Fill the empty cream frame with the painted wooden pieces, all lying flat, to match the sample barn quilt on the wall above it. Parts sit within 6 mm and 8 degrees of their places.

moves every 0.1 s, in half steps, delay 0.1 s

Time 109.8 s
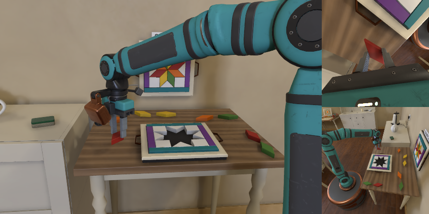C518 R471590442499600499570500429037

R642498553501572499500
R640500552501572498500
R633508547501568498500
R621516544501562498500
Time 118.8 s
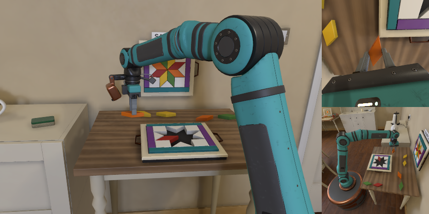C518 R477589492499600500526500403037

R626500393500520500500
R618508399500518500500
R609516408500516498500
R582520430498512498500
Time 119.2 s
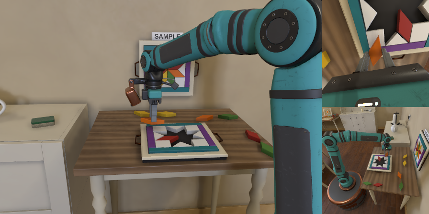C518 R499590474499600500514500401037

R557518451498508498500
R529512475
R511504489500502500500
hold
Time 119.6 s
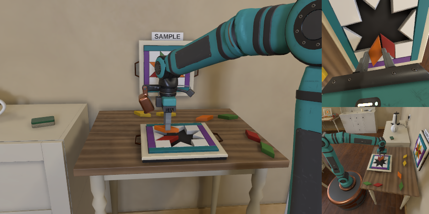C518 R508593466500600500510500400037

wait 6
R500498498
hold
hold
R500500498
R502504498
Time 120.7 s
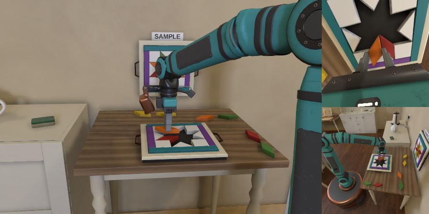C518 R508594465500600500509500400037

R502510500
R500514500
R496518500
R492518499
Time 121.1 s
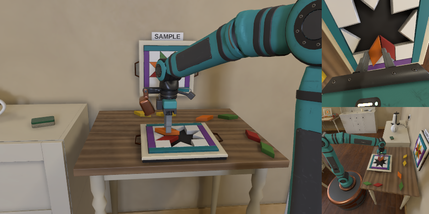C518 R508596466500600500509500400037

R494512499
R496506500
hold
hold
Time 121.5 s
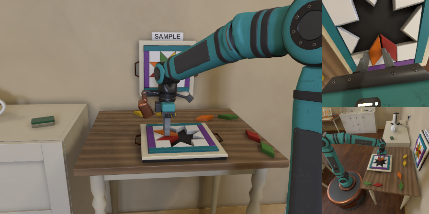C518 R507598466500600500509500400037

hold
R502498498500500500510
R502498498500500500508
hold
hold
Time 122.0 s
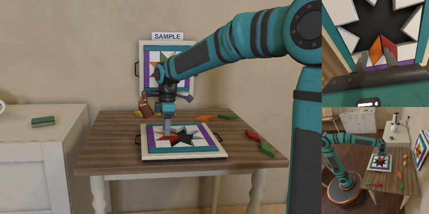C518 R507599466500600500509500400045

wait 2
R500486498
R500476500502502500509
R495468514
R487468533500502500500
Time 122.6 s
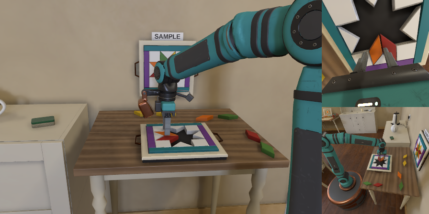C518 R507597466500600500509500400054

R472474568500504500500
R461482601500508500500
R450490629500510500500
R445496643500510500500
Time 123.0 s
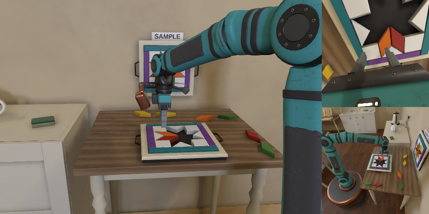C518 R503592476500600500506500400054

R443498648500510500500
R441498650500510500500
R442498651502512500500
R442502650502512500500
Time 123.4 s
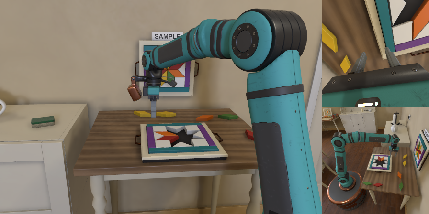C518 R491592506500600499499499400054

R445514641502510500500
R451526628502508500500
R461530598502506502500
R474526566502506502500
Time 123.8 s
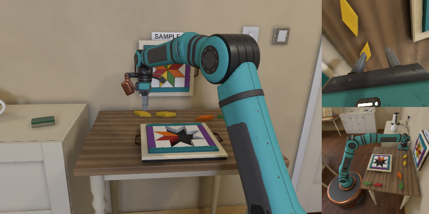C518 R481595531500600499493499400054

R486514533
hold
hold
hold
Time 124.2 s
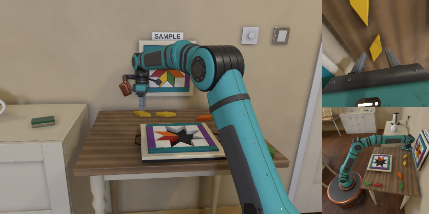C518 R479598537500600500491500400054

hold
R502510500
R502522500
R502528498
R500522498
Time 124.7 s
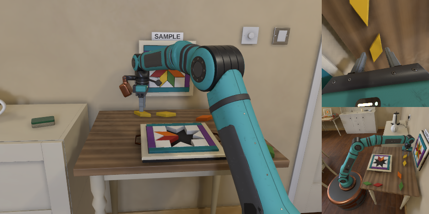C518 R479600537500600500491500400054

R500514498
R502506498500500500460
R502502498500500500460
R502498498500500500460
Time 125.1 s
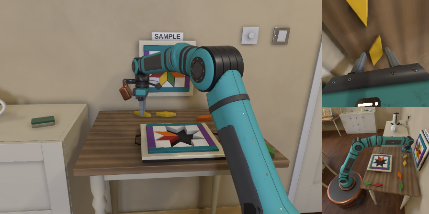C518 R479603537500600500491500400048

R500498498500500500490
R500498498500500500490
R500498498500500500490
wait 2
R502494500
R502470500
R502446498
